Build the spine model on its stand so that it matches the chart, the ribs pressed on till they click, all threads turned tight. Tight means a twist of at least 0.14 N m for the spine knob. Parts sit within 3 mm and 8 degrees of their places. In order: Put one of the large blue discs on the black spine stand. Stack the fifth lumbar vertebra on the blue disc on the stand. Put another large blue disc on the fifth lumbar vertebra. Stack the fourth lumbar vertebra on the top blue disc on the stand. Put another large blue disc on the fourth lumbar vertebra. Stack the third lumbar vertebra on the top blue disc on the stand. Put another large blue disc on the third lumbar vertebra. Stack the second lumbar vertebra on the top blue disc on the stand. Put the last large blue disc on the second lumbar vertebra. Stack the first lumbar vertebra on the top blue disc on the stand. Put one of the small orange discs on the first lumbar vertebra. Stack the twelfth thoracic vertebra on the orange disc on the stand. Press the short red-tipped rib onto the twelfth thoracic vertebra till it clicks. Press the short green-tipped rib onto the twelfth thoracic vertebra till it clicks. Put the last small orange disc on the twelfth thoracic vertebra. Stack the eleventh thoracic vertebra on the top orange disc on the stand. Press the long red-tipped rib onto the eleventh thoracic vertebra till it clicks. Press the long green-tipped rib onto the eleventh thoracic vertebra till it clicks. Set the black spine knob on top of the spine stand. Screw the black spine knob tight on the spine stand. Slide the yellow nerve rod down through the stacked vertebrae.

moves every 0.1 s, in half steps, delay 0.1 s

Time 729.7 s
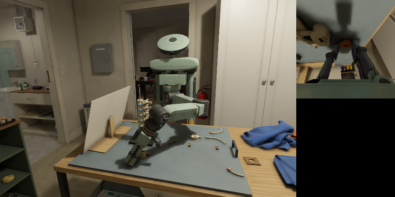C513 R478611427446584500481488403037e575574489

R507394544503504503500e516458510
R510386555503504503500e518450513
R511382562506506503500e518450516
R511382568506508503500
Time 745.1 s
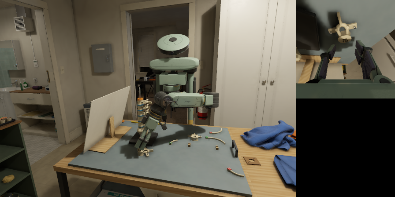C513 R487606445450586488515495401056e594568499

R500500500508486506500
hold
hold
R500500500500500500500
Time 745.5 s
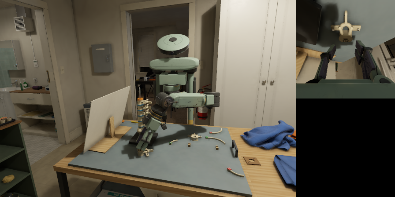C513 R487606445448585487524500403056e595568500

hold
R500504500
R499518501
R499534501
R500540500
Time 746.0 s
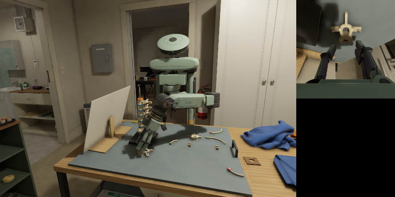C513 R487608445448585487524500403056e595569500

R501536499499500499500
R500520500
hold
hold
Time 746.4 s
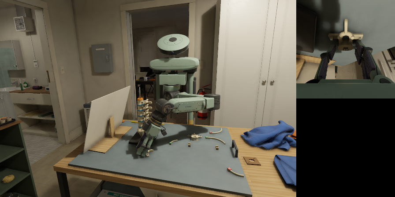C513 R487614445449585487524500403056e595571500

R500500500500500500477
hold
hold
hold
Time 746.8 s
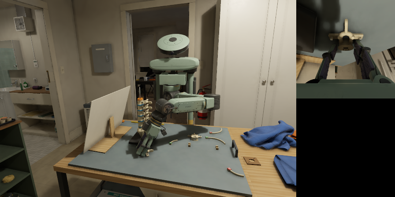C513 R487614445449585487524500403042e595571500

hold
hold
hold
hold
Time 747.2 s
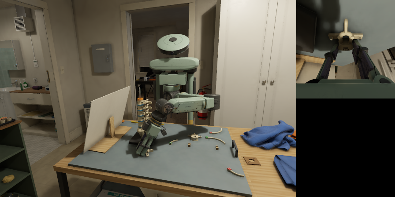C513 R487614445449585487524500403041e595571500

R501478501
R501450504501502501490
R504414510503504503500
R503390514504508504500e494466503
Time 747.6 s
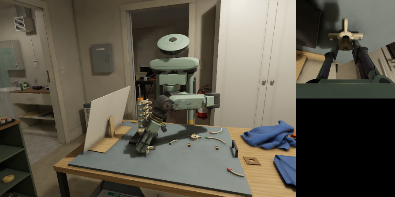C513 R487605446448584488523501403041e595567500

R504376518506512506500e490464501
R506372523506514506500e486460500
R506372525507514507500e483456500
R504372527507514507500e480458500
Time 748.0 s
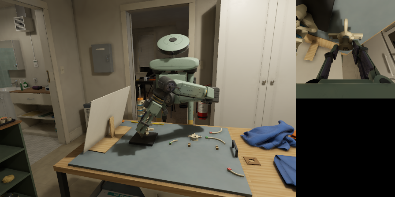C513 R489579450444583496515505401041e593559501

R504374530507514507500e477458500
R504374533506516506500
R504376541503518506500
R503382551501518504500
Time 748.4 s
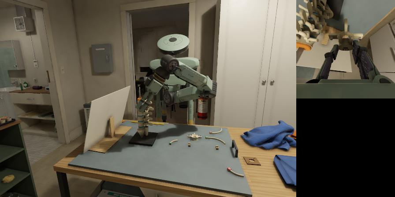C513 R490553457440580506503509400041e588549501

R501390564499520501500
R498404578496524499500
R494426596489528494500e484460513
R493450606486530491500
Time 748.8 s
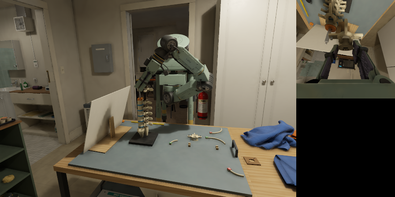C513 R490533473443581512487505401041e585539504

R494472590487524490500
R494484568492518491500
R497494534497510497500
hold
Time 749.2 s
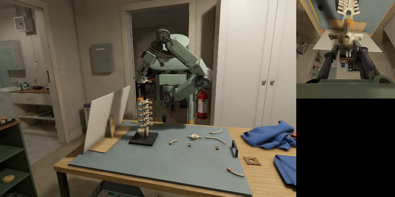C513 R489528488448585513474499403041e584535507

hold
hold
R497508492
R496518482501502499500
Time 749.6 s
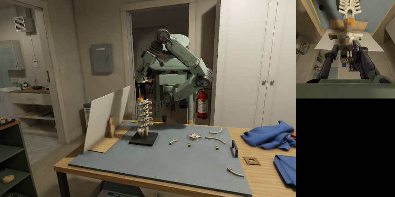C513 R489528488448584514474499404041e584535507

R496524479
R497526483
R499516493
hold
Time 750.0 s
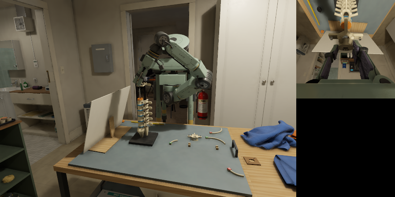C513 R488533484449585515473501404041e583537505

hold
R500500500
R500504500
R500508500
R501508499
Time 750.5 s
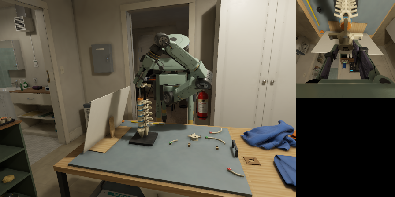C513 R488534484449585515473500404041e584538505

hold
hold
R503500500
hold
R500502500
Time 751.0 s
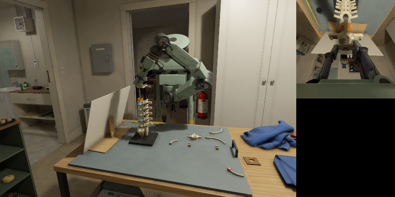C513 R488535484449584515473500404041e585539505

R500504500
R499508501
R499512501
R499512501
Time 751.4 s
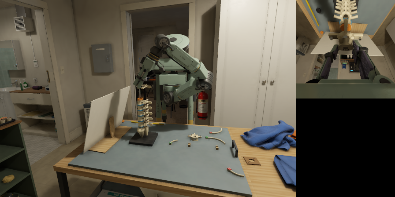C513 R488536484449585515473500404041e585539505

R501508501
R503504500
R501502499
R500502497
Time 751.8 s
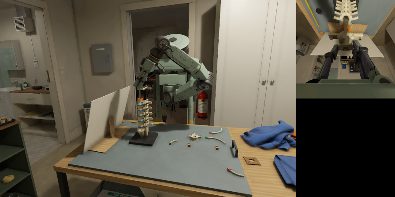C513 R488538484449584515473500404041e586540505

hold
R499502499
R500506500
R500508500
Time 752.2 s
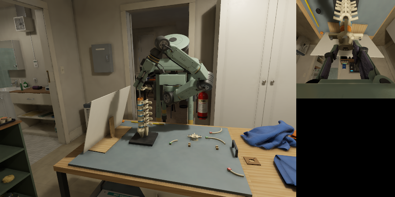C513 R488538484449585515473500404041e586540504

R500506500
hold
hold
R500512500e503512494
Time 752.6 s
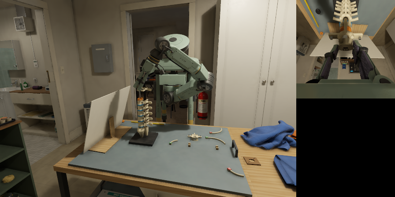C513 R488539484449585515473500404041e586541504

R500526500
R500542500
R500548500
R501544499
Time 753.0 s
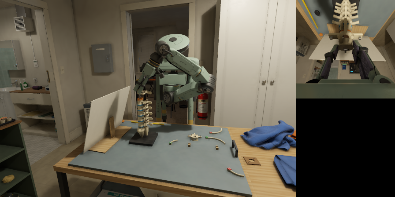C513 R488546484449585515473500404041e589545503

R501530499
R503516500
R501506499500500500515
hold
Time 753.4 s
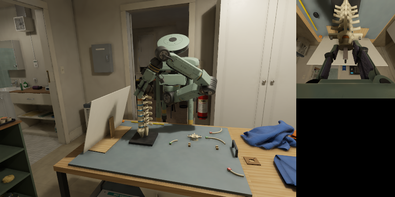C513 R488550484449585515472500404042e590548503

R500500500
hold
hold
hold
